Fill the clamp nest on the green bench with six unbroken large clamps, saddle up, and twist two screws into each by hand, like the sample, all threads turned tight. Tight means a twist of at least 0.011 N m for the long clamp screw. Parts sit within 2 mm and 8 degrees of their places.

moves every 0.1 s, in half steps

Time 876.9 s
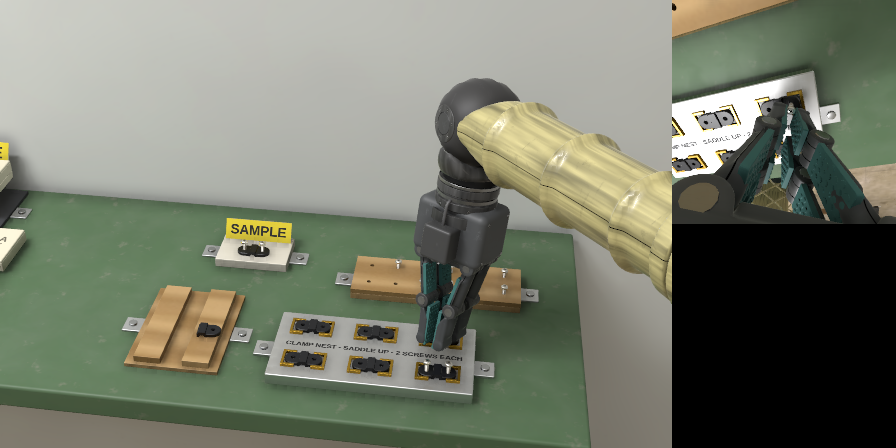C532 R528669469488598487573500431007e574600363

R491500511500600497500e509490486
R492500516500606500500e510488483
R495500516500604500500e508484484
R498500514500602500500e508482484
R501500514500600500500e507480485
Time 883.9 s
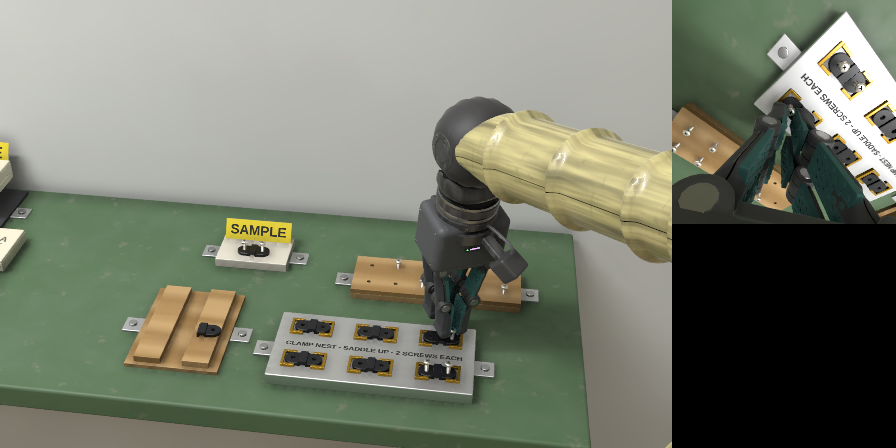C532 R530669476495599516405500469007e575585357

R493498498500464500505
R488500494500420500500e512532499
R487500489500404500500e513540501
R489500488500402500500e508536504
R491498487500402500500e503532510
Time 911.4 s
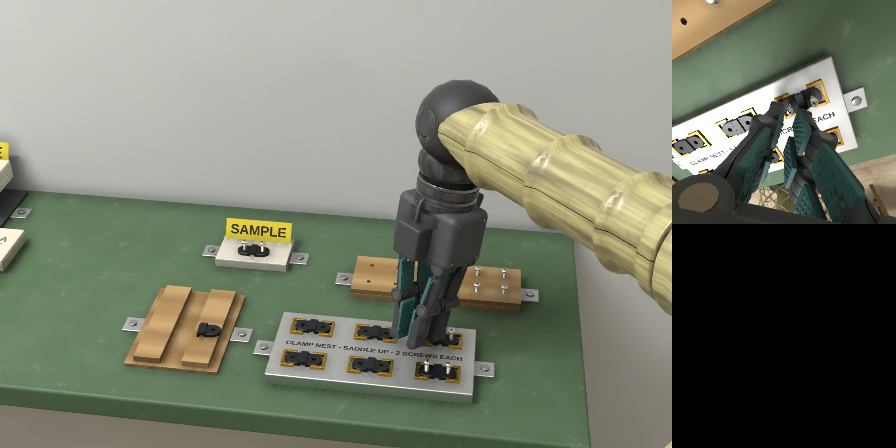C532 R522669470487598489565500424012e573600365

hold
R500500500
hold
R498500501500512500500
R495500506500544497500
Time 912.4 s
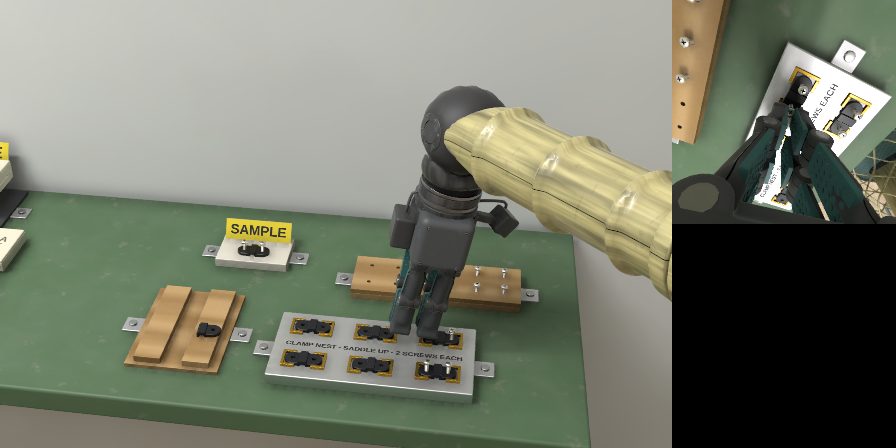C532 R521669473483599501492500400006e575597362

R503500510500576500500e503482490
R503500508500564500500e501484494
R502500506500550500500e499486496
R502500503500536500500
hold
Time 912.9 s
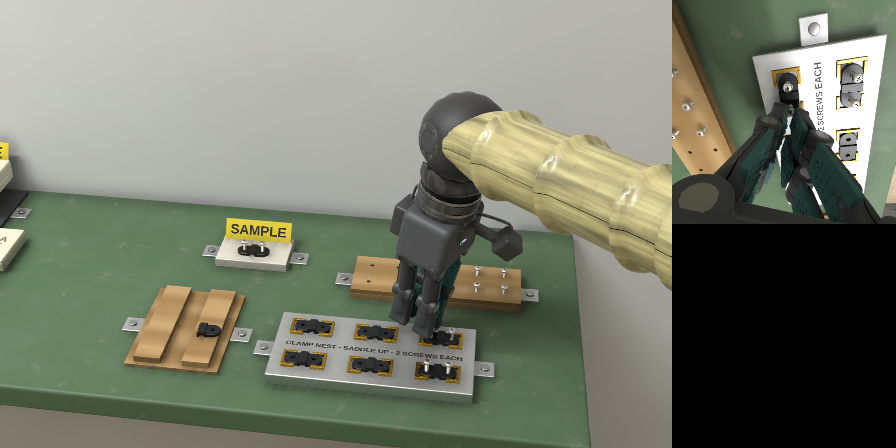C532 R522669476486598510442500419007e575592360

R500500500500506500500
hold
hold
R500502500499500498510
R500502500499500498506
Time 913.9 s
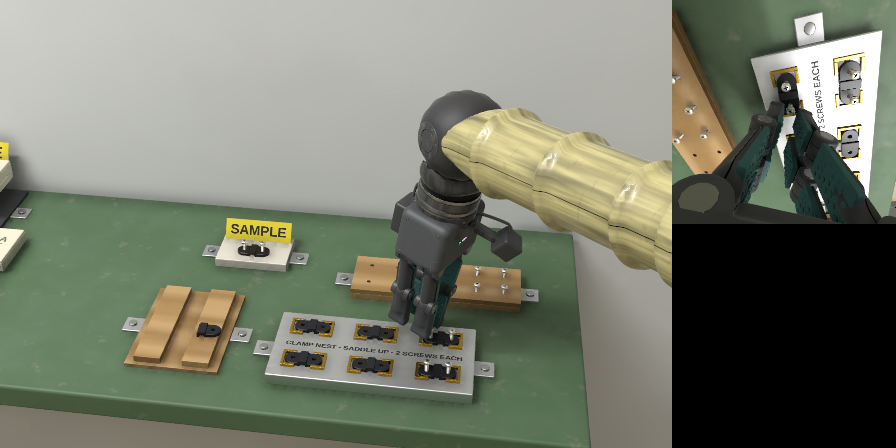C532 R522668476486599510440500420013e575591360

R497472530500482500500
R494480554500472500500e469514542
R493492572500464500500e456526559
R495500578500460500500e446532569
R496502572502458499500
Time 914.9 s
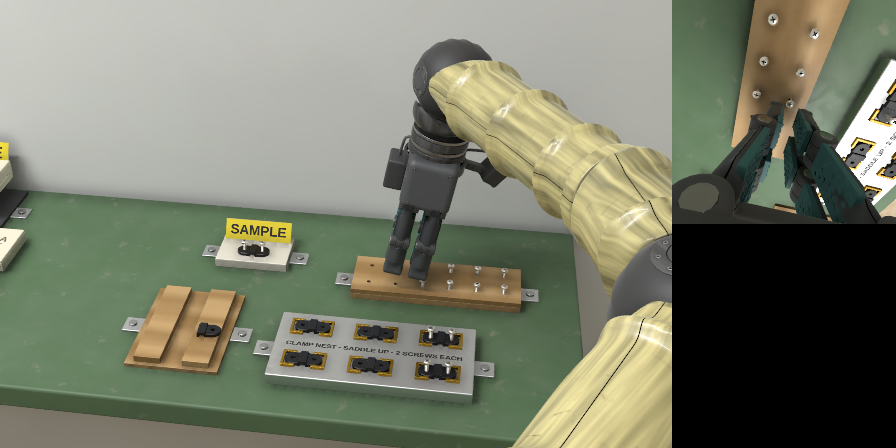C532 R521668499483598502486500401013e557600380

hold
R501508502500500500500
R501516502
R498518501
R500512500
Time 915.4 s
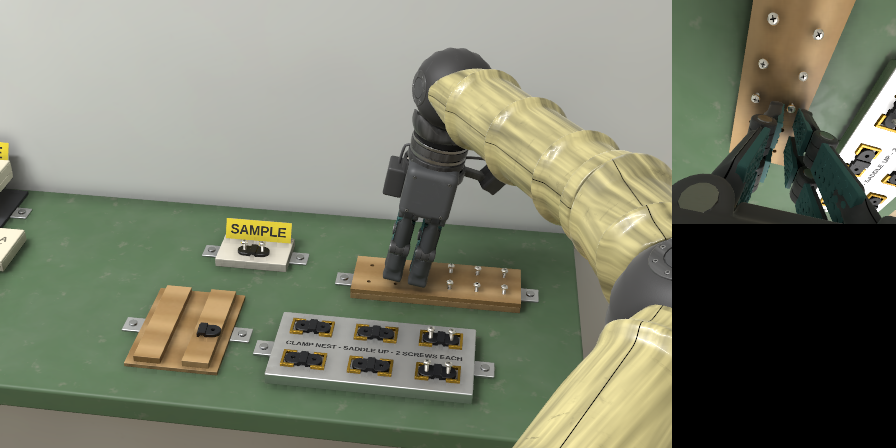C532 R521670499483598502486500401013e557601381

hold
R500500500
R497498500500498500494
hold
R500500500
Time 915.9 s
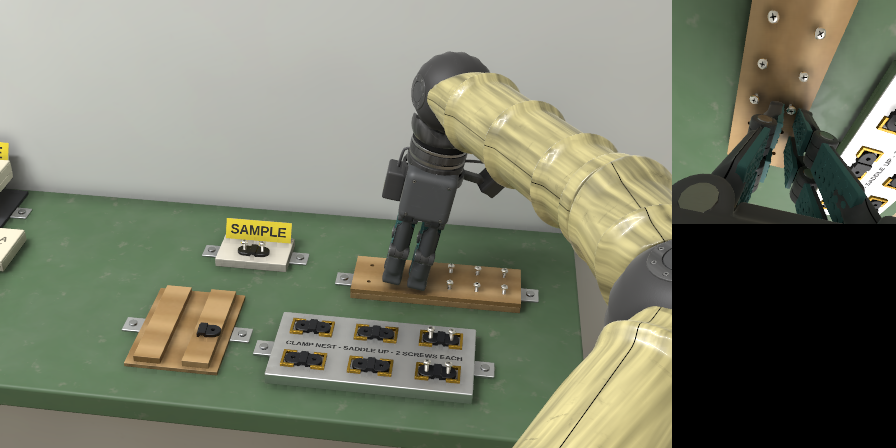C532 R520671499483598502486500401013e557601381

hold
hold
hold
hold
hold
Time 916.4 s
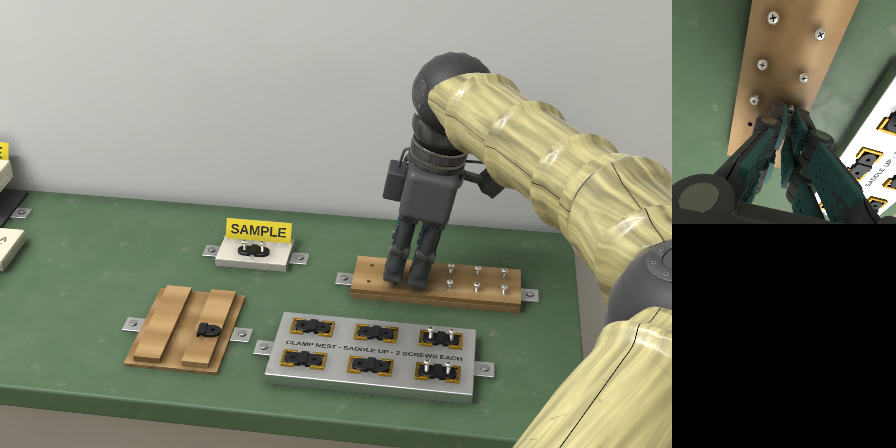C532 R521671499483598502487500401007e557602381

R500498500500500500497
hold
hold
hold
R499488498e502500499
R498476497500498500500e502492496
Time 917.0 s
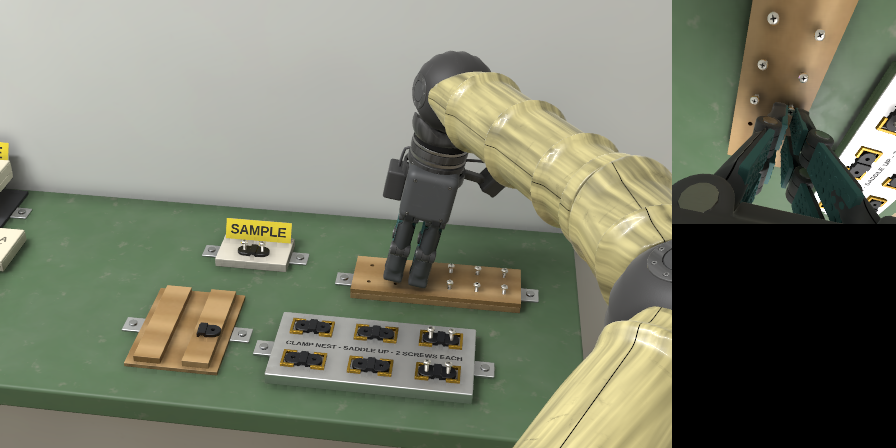C532 R521670499483598502487500401006e557601380

R494466485500484500500e507486490
R488464467500466500500e515484484
R481474440500448500500e530488470
R476484419500434500500e539490462
R474494403498424501500e543492457
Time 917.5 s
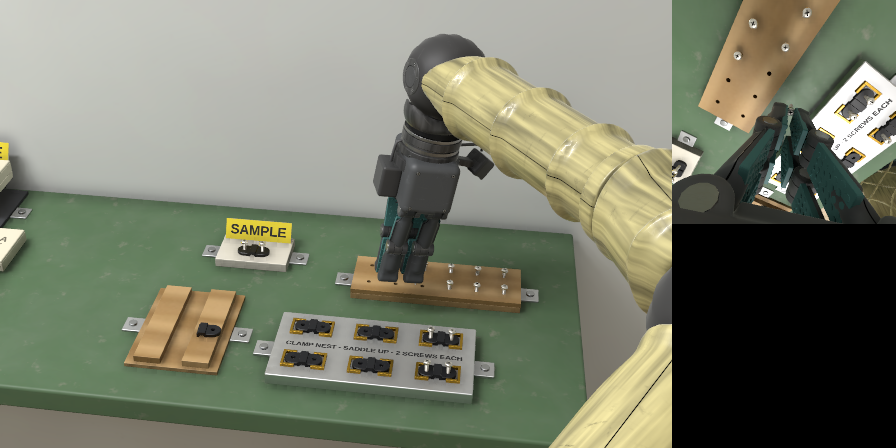C532 R517663487484599497522501402006e563598374

R471498395498418501500e543496457
R473500398498416501500e538500460
R477500408498418501500e531500465
R482502421497424500500e524502472
R487506438497436500500e515504484
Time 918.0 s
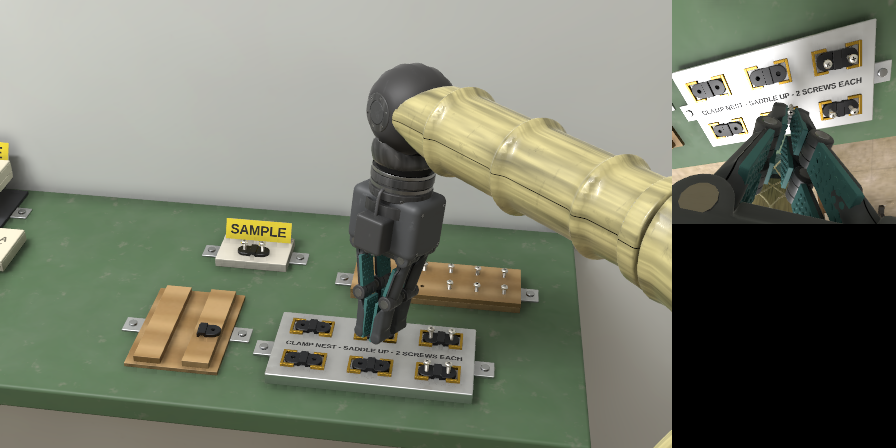C532 R511663462491599487582500443006e573597364

R492514461496454501500e509508491
R497518480497472502500
R499518491498486501500
R499512496
hold
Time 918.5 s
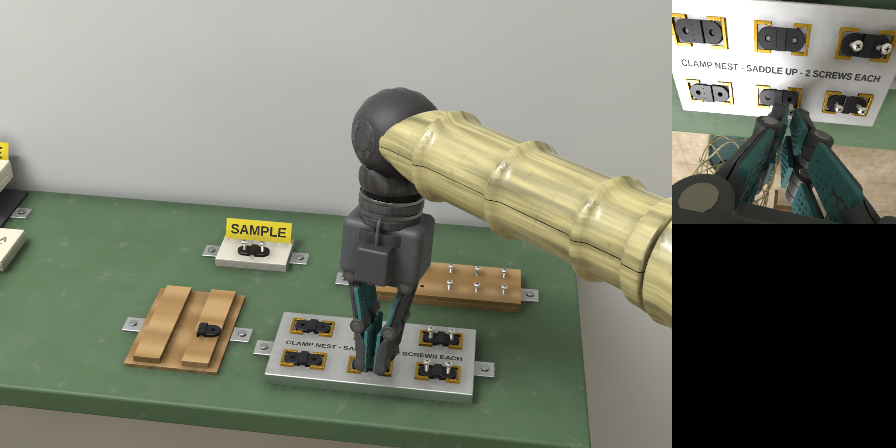C532 R510667456494598484593500465006e575599362

hold
hold
R500502503501500504500
R499502506501500509500
R498504504
hold
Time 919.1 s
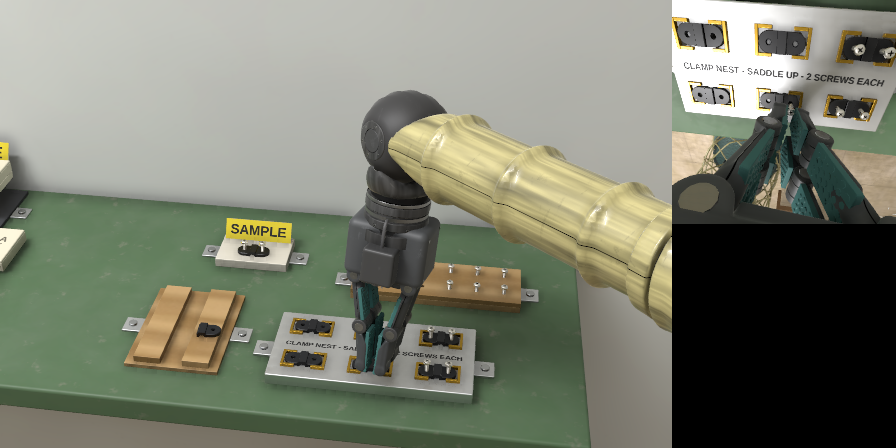C532 R510667457490598484593504464006e576600362

hold
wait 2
R500500500
hold
hold
R500502500
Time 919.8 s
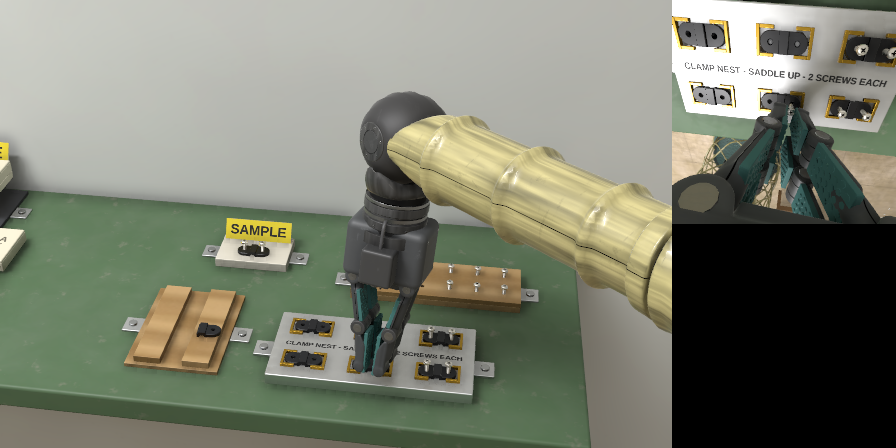C532 R510668457490598484593504464006e575600362

R500504500
R500506500
R499506498
hold
hold
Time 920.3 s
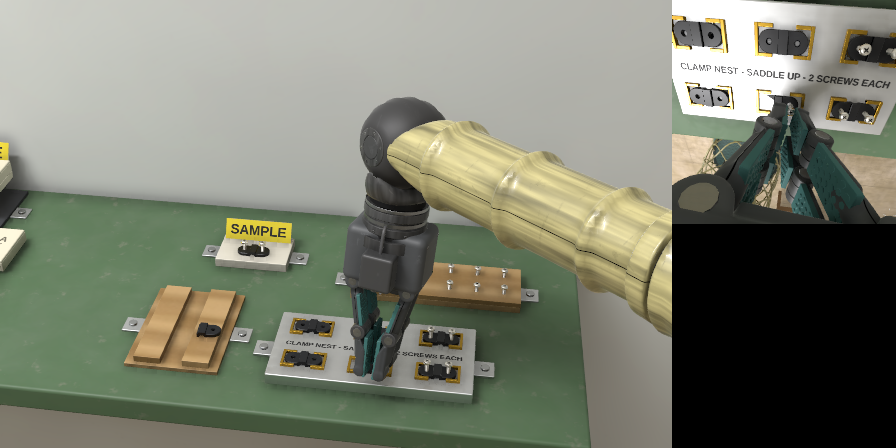C532 R510669457490598484593504464006e576601362

hold
hold
R500502500
hold
hold
hold
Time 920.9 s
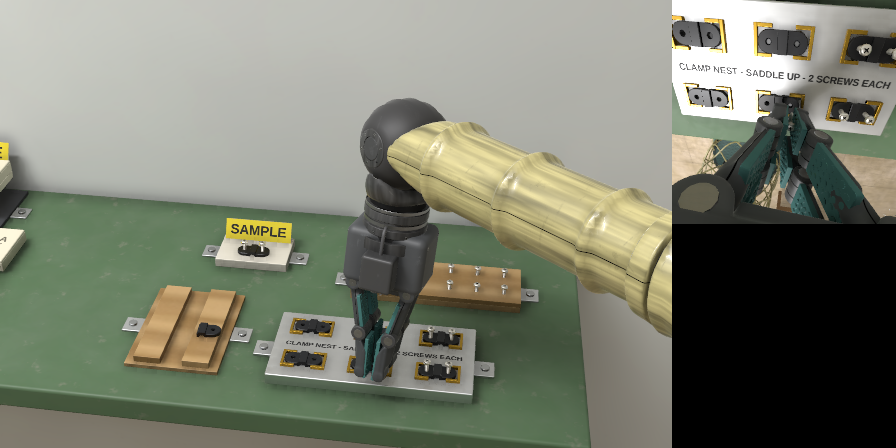C532 R510669457490598484593504464005e576601362

R500484500
R500468507500498500500e497492502
R502470533502496499500e483494520
R502484563505492496500e467496539
R506496592506488495500e450498557
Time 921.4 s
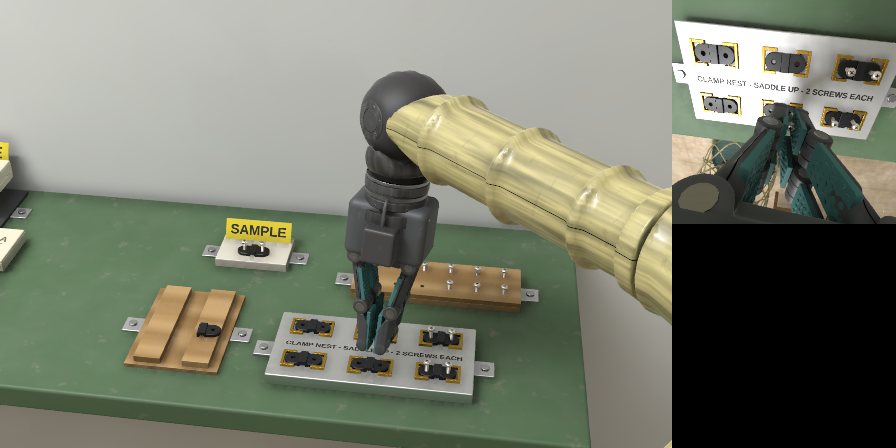C532 R511664464491599485594504467005e572599366

R507498611508486494500e438504565
R507502619512486493500e431512572
R508506616512486493500e429508566
R509512600512486493500e437512556
R507520581512488493500e449516545
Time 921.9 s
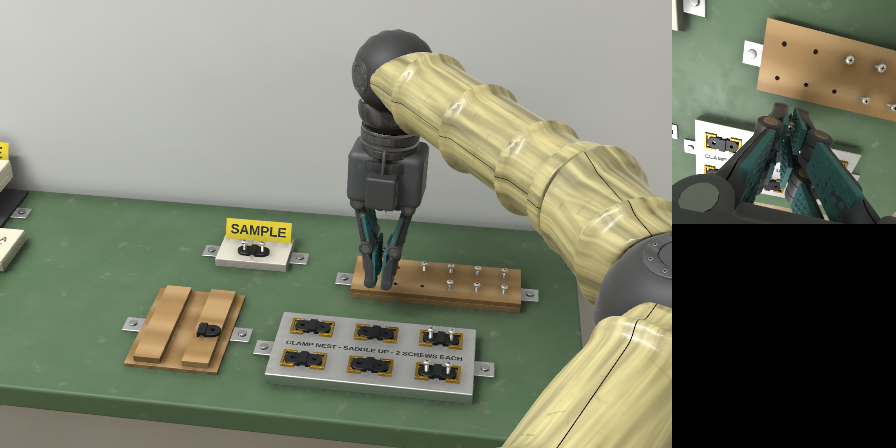C532 R513665492497600492598502480005e554602383

R505530551509490496500e470518527
R503532525508494497500e489516513
R501520509
hold
hold
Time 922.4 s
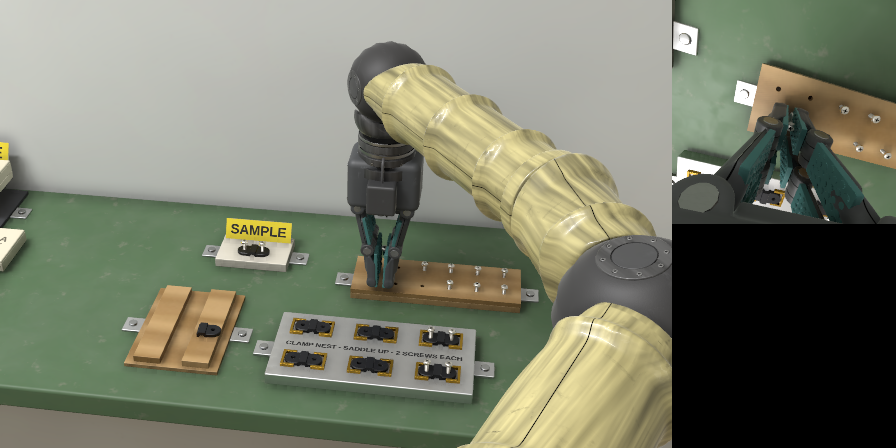C532 R513671500499600497599500485005e550605387

R499500498
R500502500500498500500
R500504500
R499506498
R499508498
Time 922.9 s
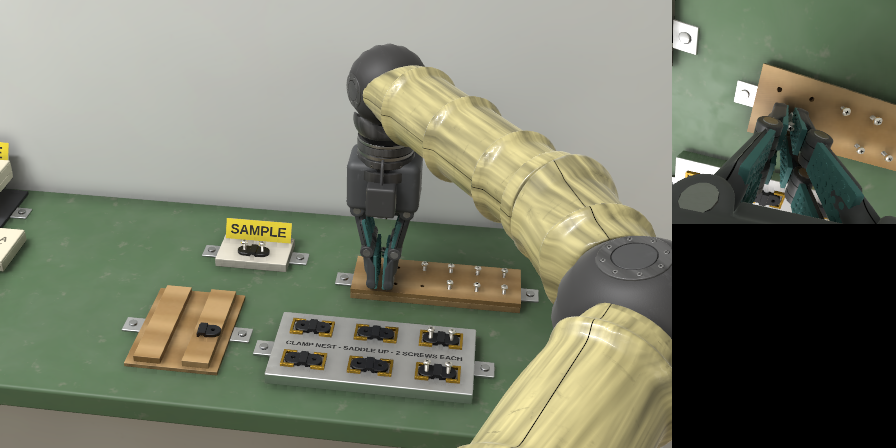C532 R513672500500600497599500485005e550605387

R500508500
R500510500
R500510500
hold
R500500500
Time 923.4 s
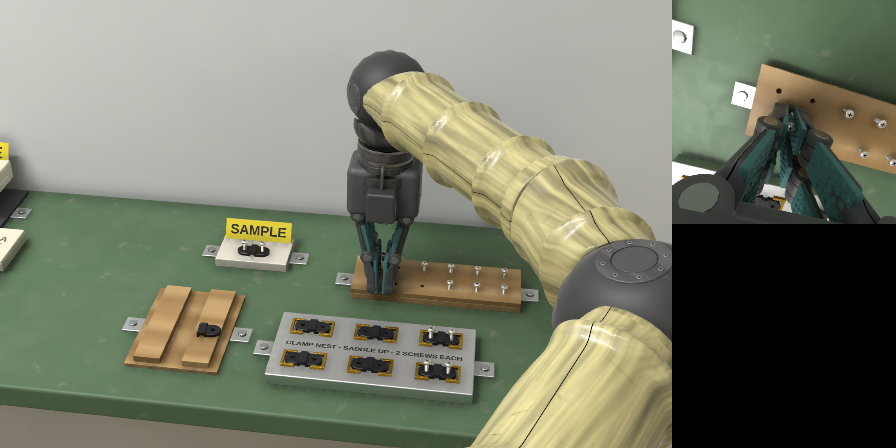C532 R513673500500600498599500485005e550606387

hold
hold
hold
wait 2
R499500498500500500507
hold
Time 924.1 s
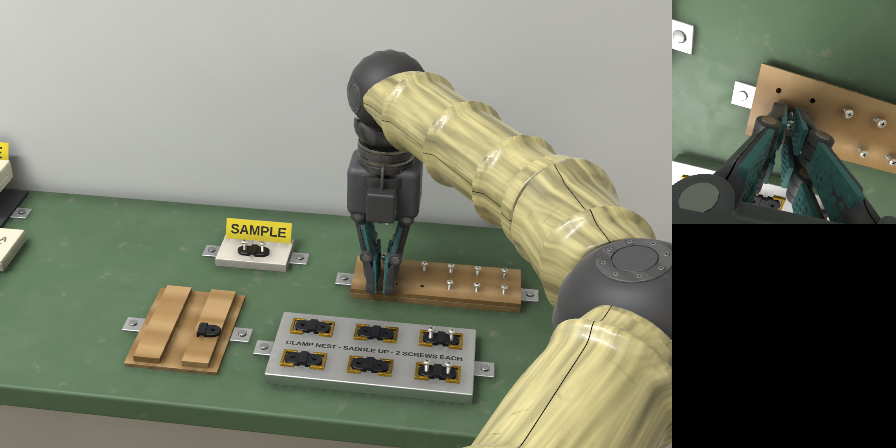C532 R513673500500600498599500485011e550606387

R500500500
R500500500
hold
hold
hold
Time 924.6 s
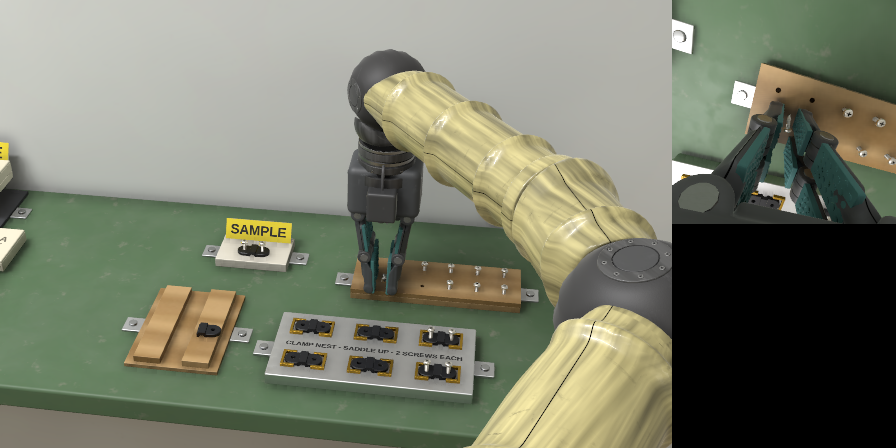C532 R513673500499600498599500485013e550606387

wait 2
R500496500
R500492500
R500484500
R497478500500504500500
R496480501500516500500
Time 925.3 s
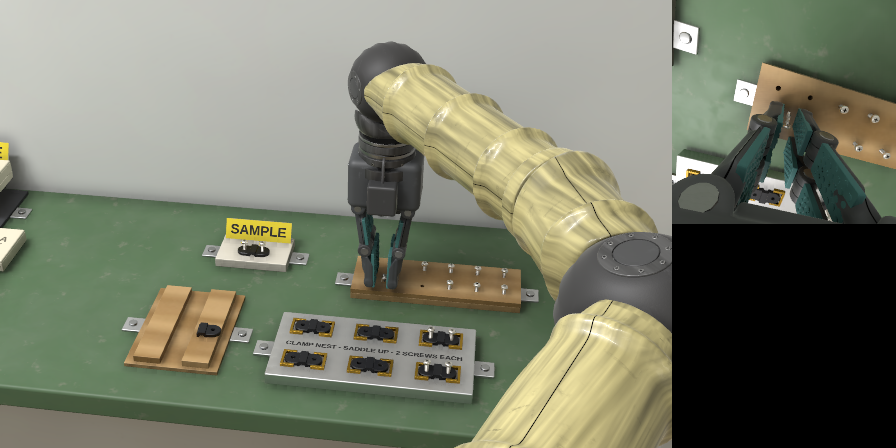C532 R513670500499600497599500484013e550604386

R493486500500532500500
R491492501499548498500e496496501
R488494501499560498500e496498501
R488494504500572500500e494492502
R488494507500582500500e493488500
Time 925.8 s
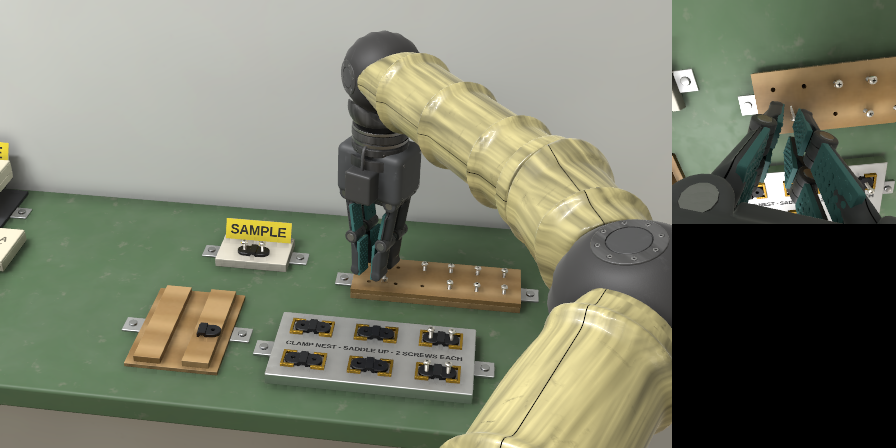C532 R511668500499600498581500441013e549602387

R488494507500590500500e491486504
R490494510502596499500e492488503
R492494513500600500500e489492505
R498496514500604503500e491492504
R502496513501604509500e505496496
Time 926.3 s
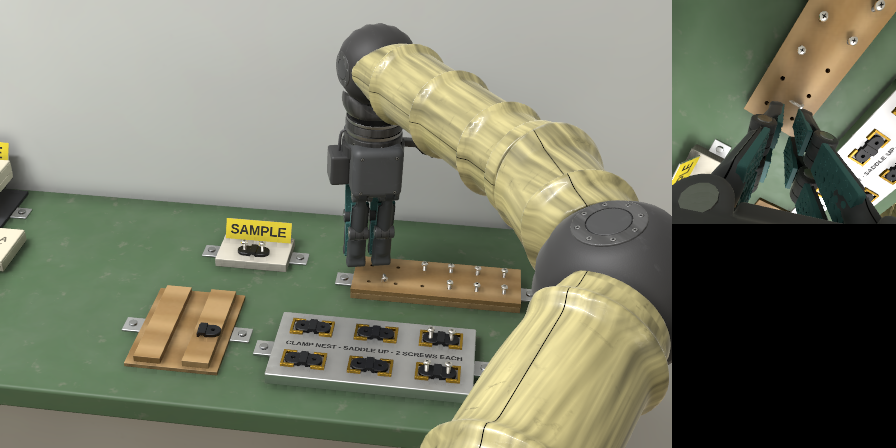C532 R509666503496600500505500400013e546599388

R505496511505606516500e523498484
R510494507510602525500e545498467
R512494506517598527500e562494450
R514492502524590527500e571486438
R512494496530580525500e568468433
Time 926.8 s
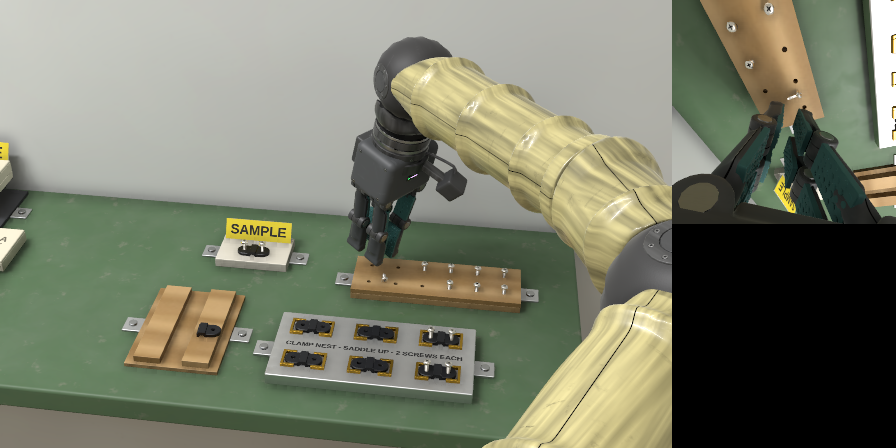C532 R511665505483596521424501435013e558597379

R511494492533570521500e559462435
R509496491532560514500e543460444
R507498490533552511500e530458453
R505498489533544508500e519458464
R502498489531536505500e510464473
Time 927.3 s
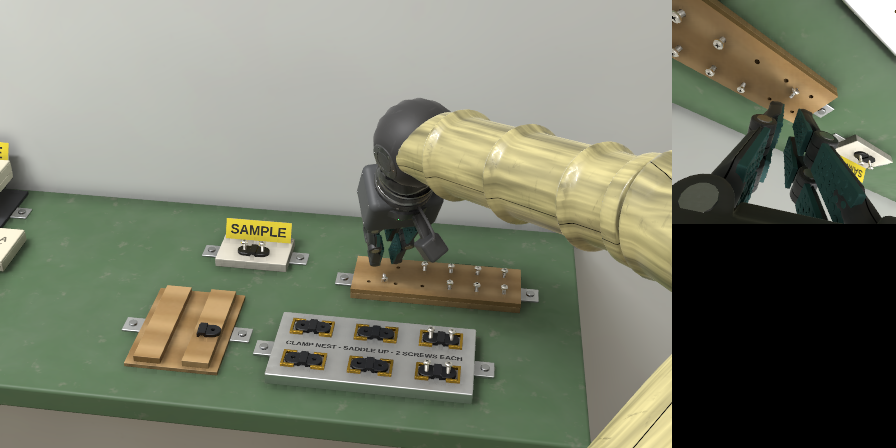C532 R514664503492582556401501484013e568586366

R502500489531530505500e507472480
R500504490532520504500e510482480
R499504488531508502500e520508480
R499506491526502501500
R501506494518502501500
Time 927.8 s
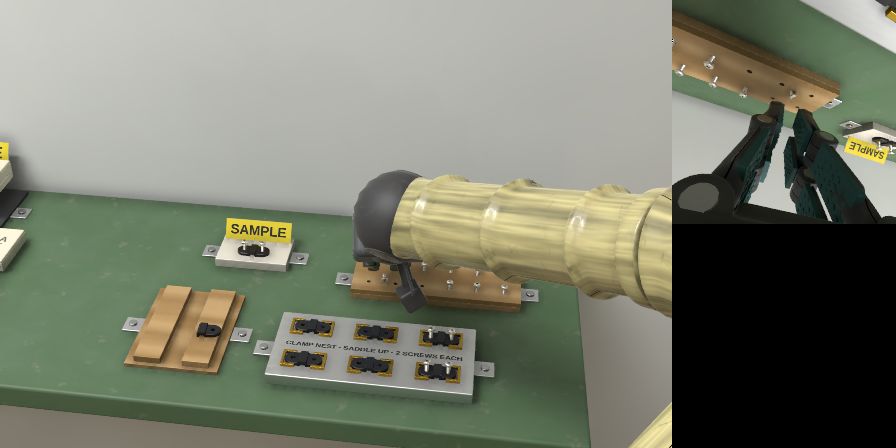C532 R514665500500564577400500500013e573585360

R499504498510500500500
hold
hold
hold
R500502500
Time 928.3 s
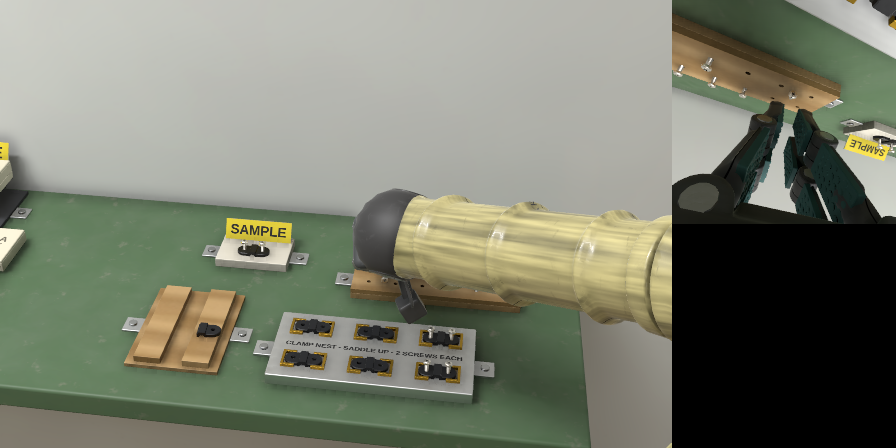C532 R514666500500560580400500500013e575589359

R500504500
R501508502
R501510502
R500512500
R498510501
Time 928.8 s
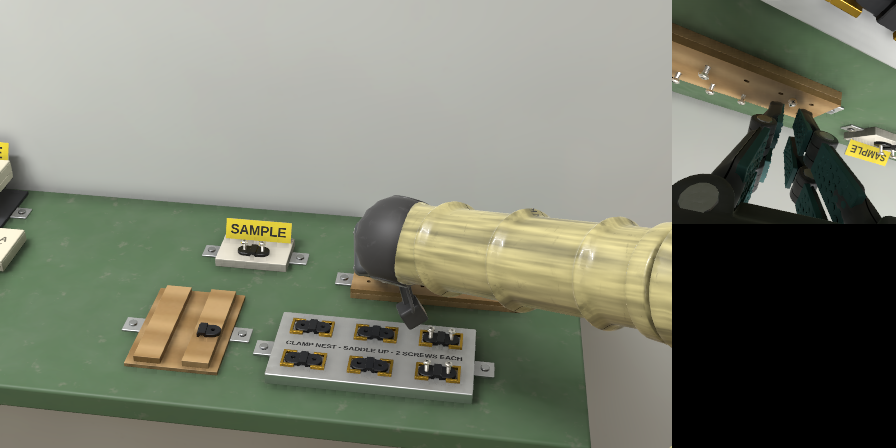C532 R514668500500561580400500500013e575590359

R498510501
R500510500
R499508498
R500500500
hold
hold
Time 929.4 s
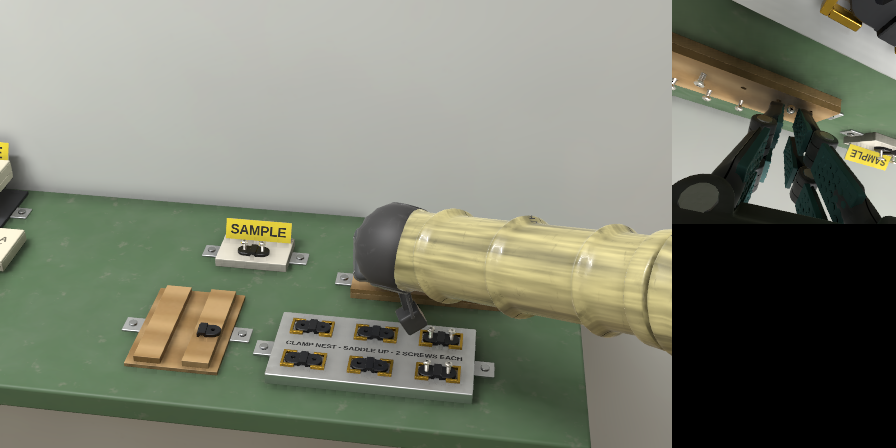C532 R514670501500560580400500500013e575592360

hold
hold
hold
R499500498500500500494
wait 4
R498498501500500500497
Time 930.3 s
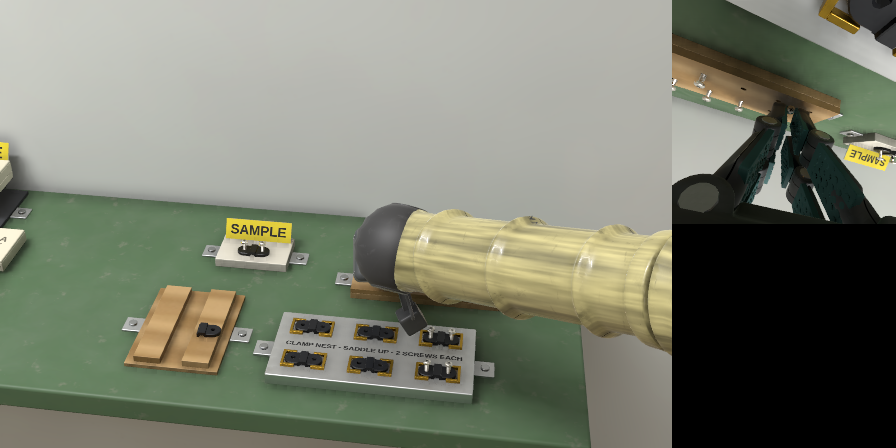C532 R514670500500560580400500500007e575592360

hold
hold
hold
R500490500
R500482500499502498500
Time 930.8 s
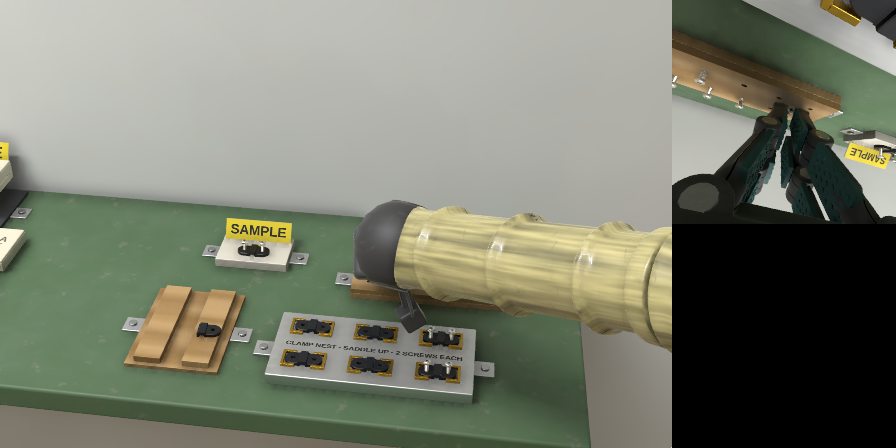C532 R514668501500560580400500500007e575591360

R503472498487504499500
R505470496474506499500
R511474492463508500500e468446514
R514490485455508503500e485492513
R519502481451510504500e485508521
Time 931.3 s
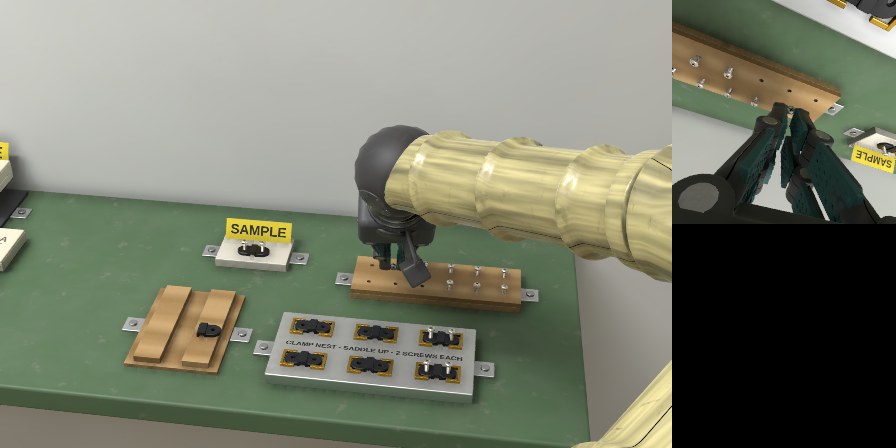C532 R517663498504581559400500506007e569581362

R518514484442512505500e469512540
R511522487435512506500e452520560
R507528492445510506500e452526560
R503526498464506504500e463526547
R502516499481504501500
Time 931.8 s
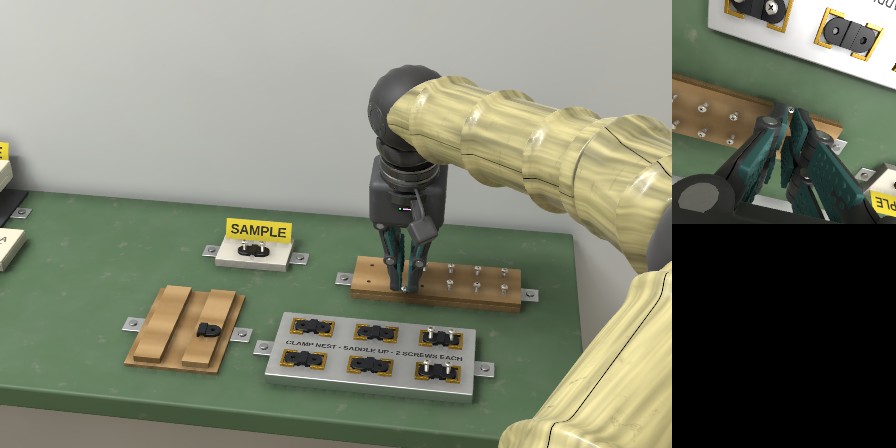C532 R520669496502598518401500514007e560586374

R498504501493502500500
R500500500
hold
hold
hold
R498506501
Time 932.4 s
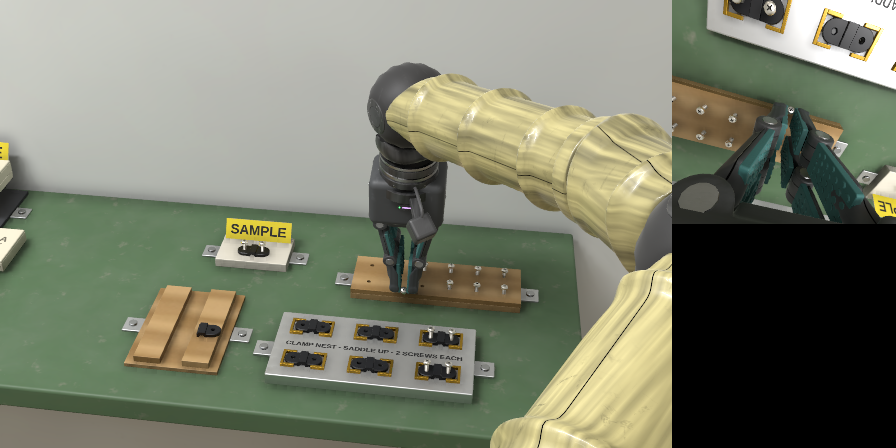C532 R520669496503599517401500515007e558587375

R500512500
R500512500
R498508501
R499502506
R500498510
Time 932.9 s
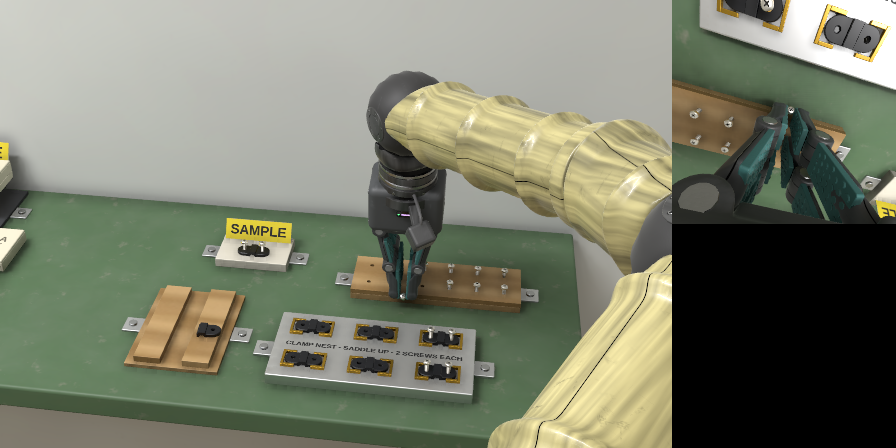C532 R520672496503599517401500515007e558588376

R503496510
R501496509
R500498507
R500500507
R500500507
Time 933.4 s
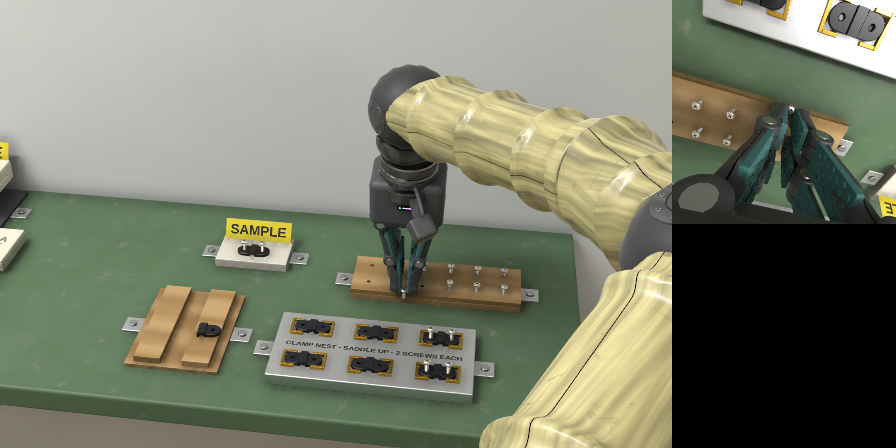C532 R520671498503599517401500515007e557588378

hold
hold
hold
R500496500
R500492500
R500488500
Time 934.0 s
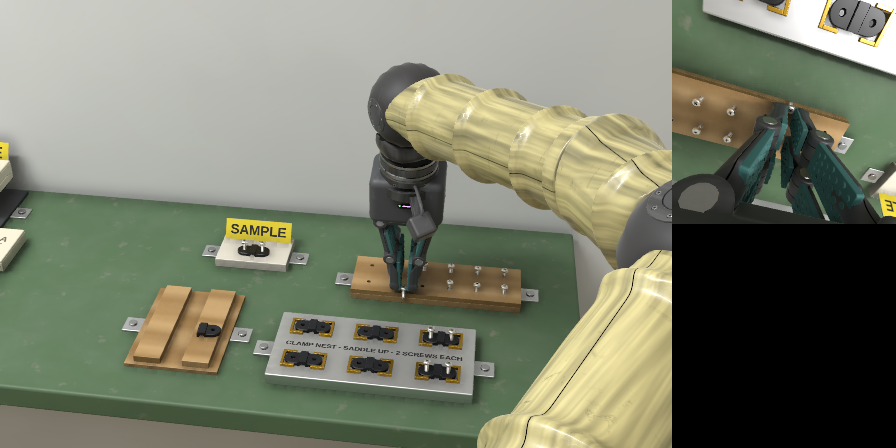C532 R520670499503599517401500515007e556588378

R500486500500498500500
R498484501500488500500
R497482502500474500500e508506494
R497480502500458500500e512514493
R497482502500444500500e512518496
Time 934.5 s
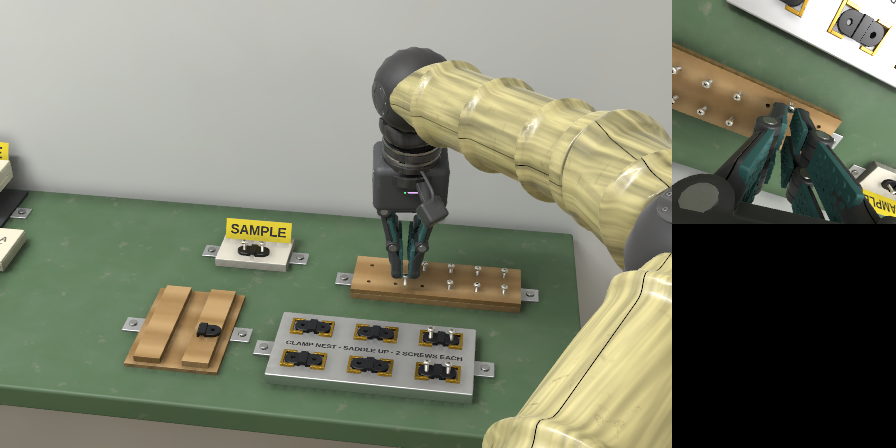C532 R520666499500599517400500496007e558588377

R499484506500434500500e509520499
R503490508500426500500e507526502
R506498508500422500500e505532506
R506504505500420500500e501534509
R503510500500424500500e500534510
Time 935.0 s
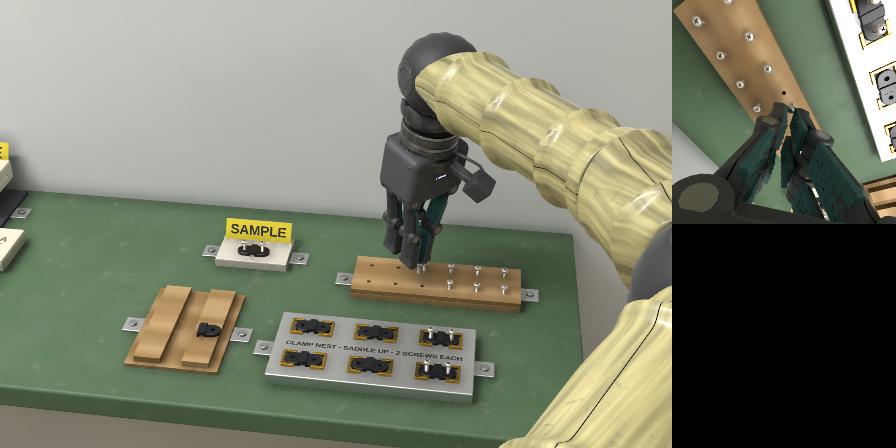C532 R521664501489599513425500434007e559595378

R500512497500428500500e499530508
R498514494500436500500e497526510
R498514494500446500500
R496512495500462500500
R499508498500478500500
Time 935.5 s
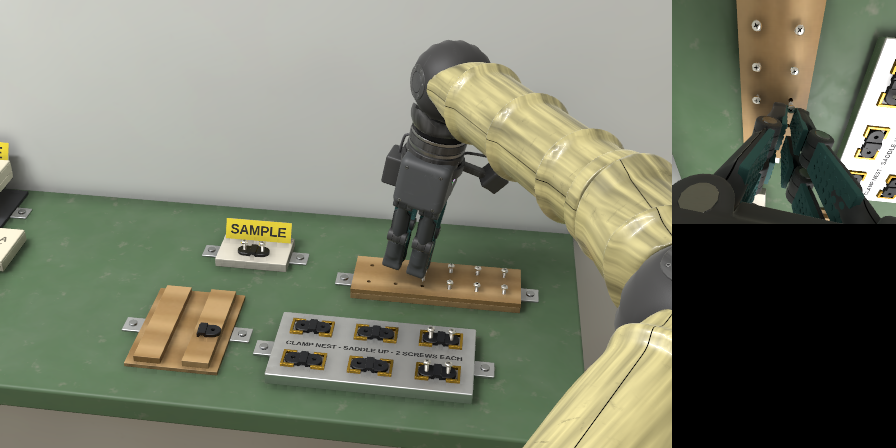C532 R521668499484599506469500405007e558601380

R499504498500490500500
hold
hold
hold
R500502500498500501500
R498506501
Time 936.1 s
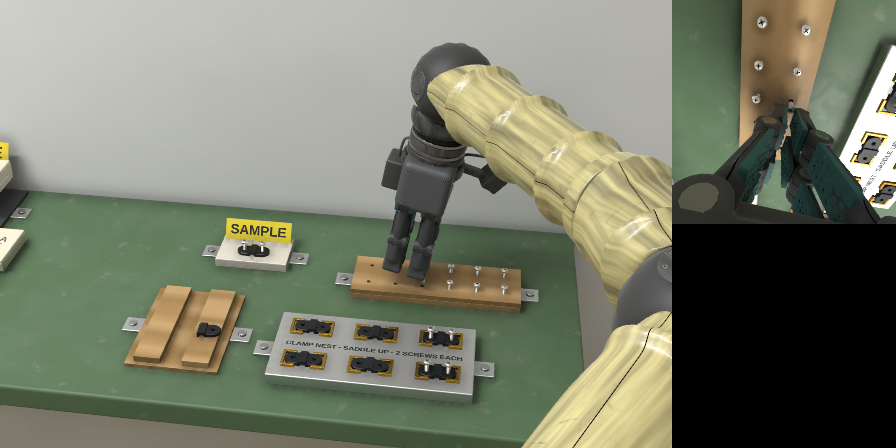C532 R521668499483599504473500404007e558602380

R497510500
R497512500
R500508500
R500504500
hold
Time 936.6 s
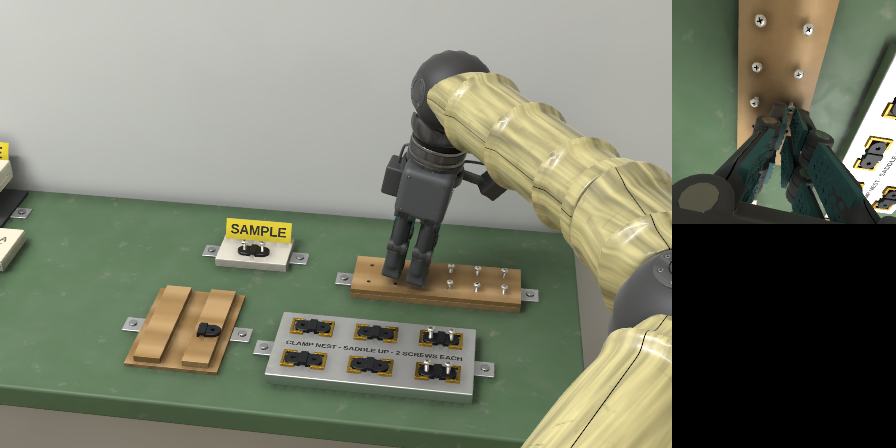C532 R520671499483598504473499404007e558603380

hold
hold
R500500500500500500507
hold
hold
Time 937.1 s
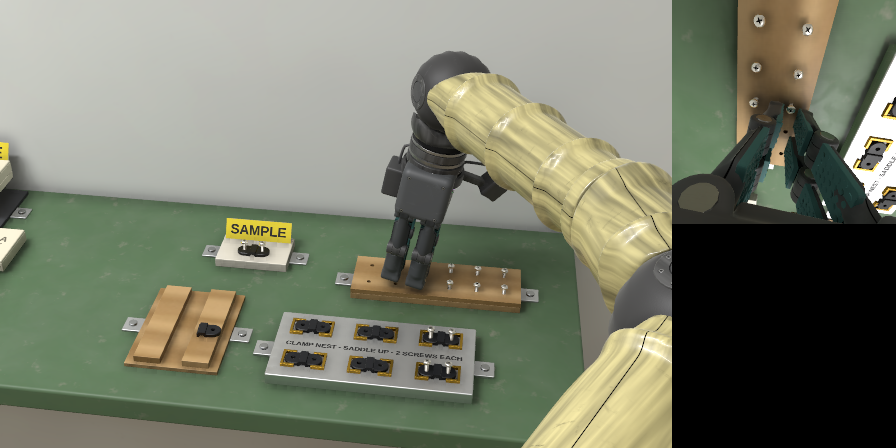C532 R521671499483598504473499404014e558603380

hold
R497494500
R497486500
R500482500
R503486500
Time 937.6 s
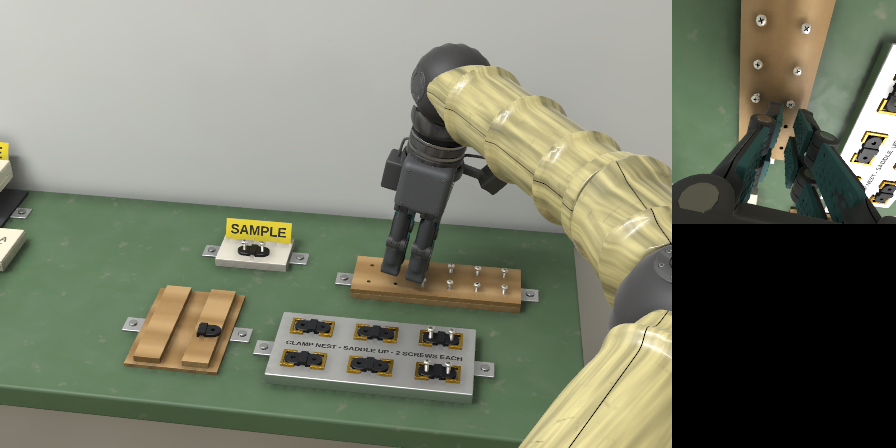C532 R520668499483598504473499404014e558602380

R503492500
hold
hold
hold
hold
